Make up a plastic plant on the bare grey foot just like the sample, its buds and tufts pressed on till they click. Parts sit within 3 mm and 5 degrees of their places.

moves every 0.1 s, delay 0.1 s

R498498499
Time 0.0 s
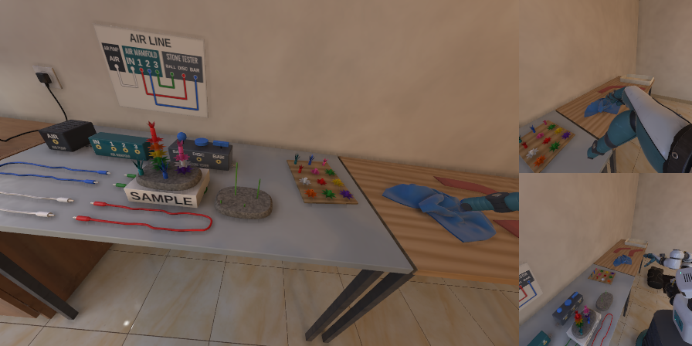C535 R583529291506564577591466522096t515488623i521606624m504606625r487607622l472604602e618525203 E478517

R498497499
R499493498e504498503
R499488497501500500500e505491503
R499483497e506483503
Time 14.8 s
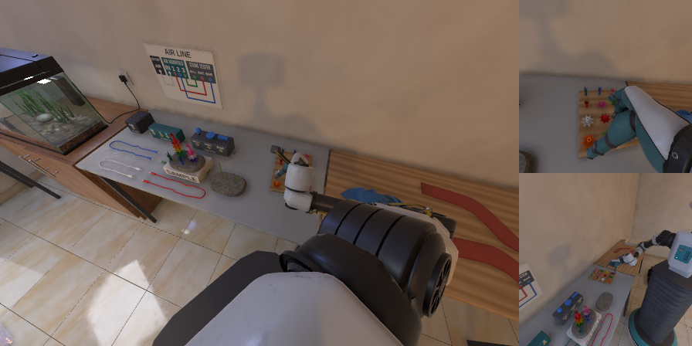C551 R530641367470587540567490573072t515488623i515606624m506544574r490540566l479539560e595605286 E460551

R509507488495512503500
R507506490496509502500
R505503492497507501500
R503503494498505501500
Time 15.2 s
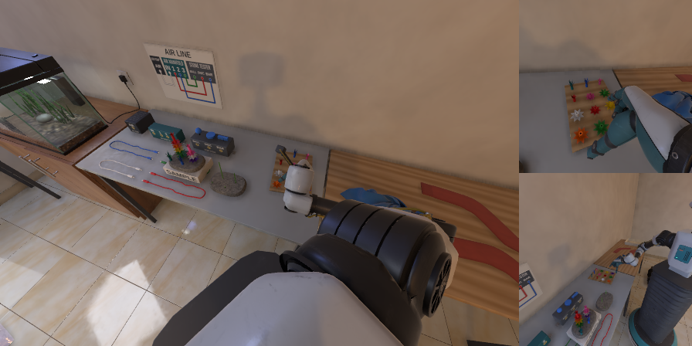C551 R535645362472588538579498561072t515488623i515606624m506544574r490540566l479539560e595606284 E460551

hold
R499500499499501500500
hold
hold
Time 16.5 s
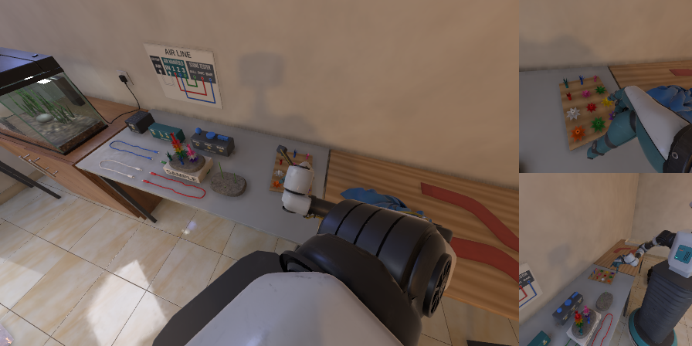C551 R536646361473589538582500558072t515488623i515606624m506544574r490540566l479539560e594608283 E460551

R504512501501498499500i500489501
R505515502t500512500i500487500
R506517502500498500500t500511500i500487500
R506517503500498500500t500513500i500487500
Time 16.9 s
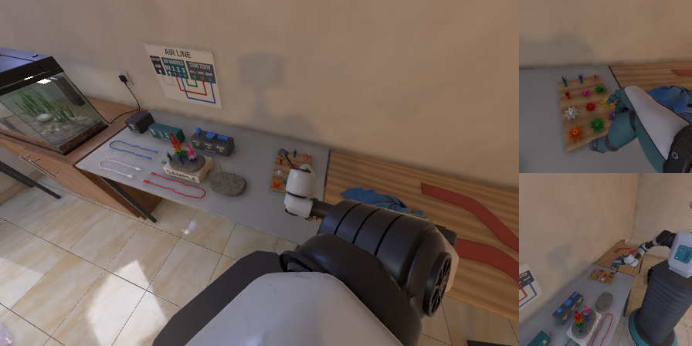C551 R538650361473589538581499559053t515500624i515593625m506544574r490540566l479539560e595607281 E460551

R506517503500498500500t500513500i500487500
R506517503500498500500t500510500i500495500
R506517502500498500500t500503500i500496500
R505516503500498500500t500502500
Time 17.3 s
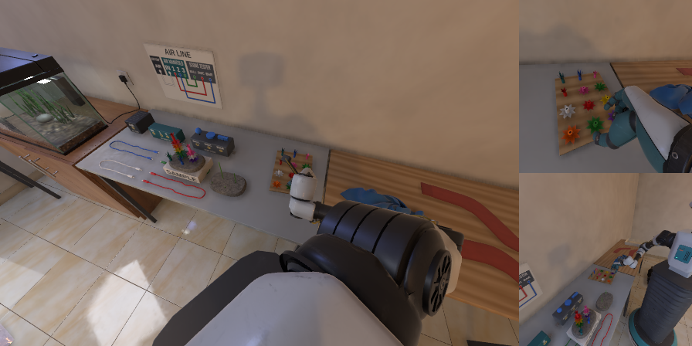C551 R541657362472589537579500561030t515515624i515577625m506544574r490540566l479539560e596606279 E460551

R503515503t500499500i500499500
R501512503500499500500t500509499i500490499m500500499r500500499l500500499
R499507502t500501500i499500500m500499500r500501500l500499500
R498503502t501510499i501491499m500500499r500500499l500500499
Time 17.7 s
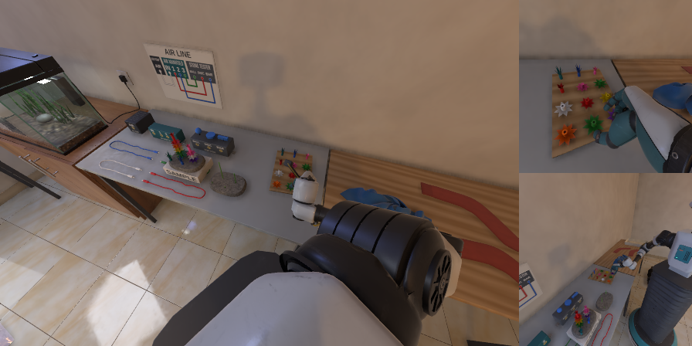C551 R542663363471589536578500563026t515518624i516574625m506544574r490540566l479539559e595608276 E460551

Rt500497500i500504500m500500501r500500501l500500501
Rt500497500
hold
hold
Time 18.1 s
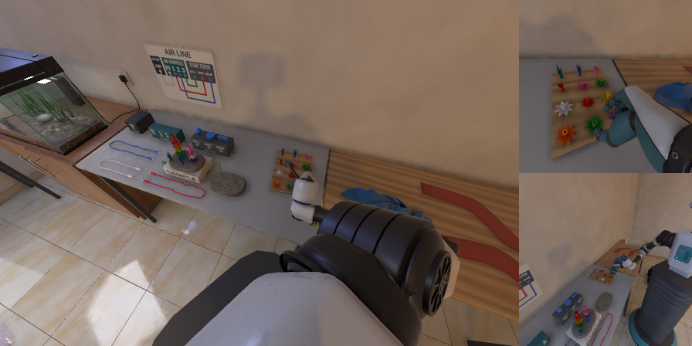C551 R542664364471589536578500563023t515520624i516573625m506544574r490540566l479539560e594610276 E460551

hold
R495511505t500512500i500489500
R492523510
R492526511t500511500i500489500
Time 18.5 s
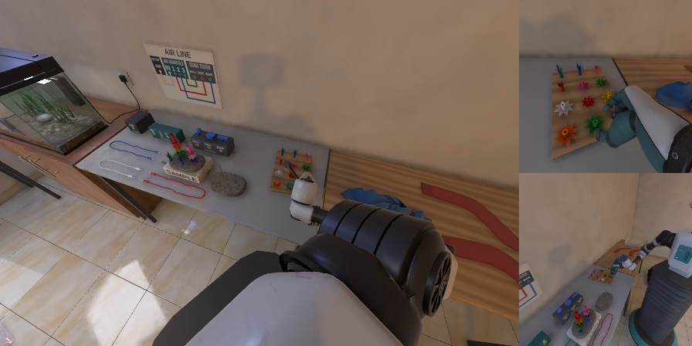C551 R542667365471589536578500563018t515524624i515570625m506544574r490540567l479539560e593612275 E460551

R494518507t500510500i500490500
R497509503t500502499i500497499m500500499r500500499l500500499
Rt500501500i500497500m501500500
hold
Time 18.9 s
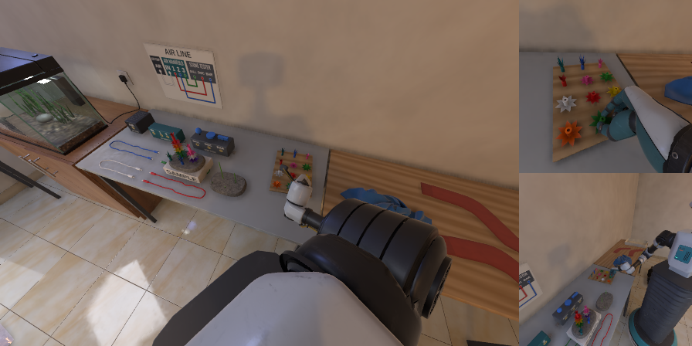C552 R540674367471589536578500563003t515533624i516560625m506544574r490540566l478539560e584621271 E460551

Rt500504499i500496499m500500498r500500498l501500499
Rt500504500i500497500m499500500r500500501l501500500
Rt500502499i500498499r500501500
Rt500502499i500497499m500500498r500501498l500500498
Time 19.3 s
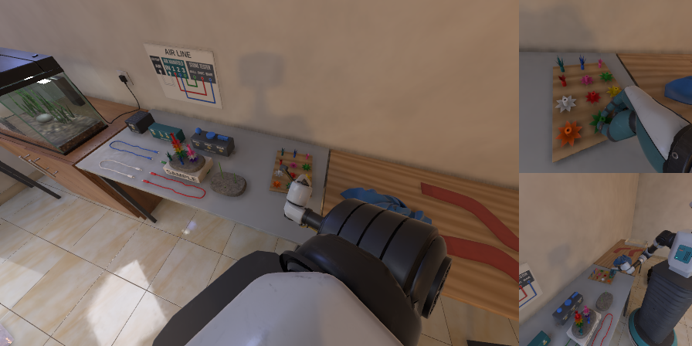C551 R540674367471589536578500563002t515534624i516559625m506544573r490540566l479539559e584621271 E460551

Rt500503499i501495499m500500497r500500497
Rm500500497r500500497
Rt500504499i500497499m500500497r500500497l500501498
Ri500497499m500500497
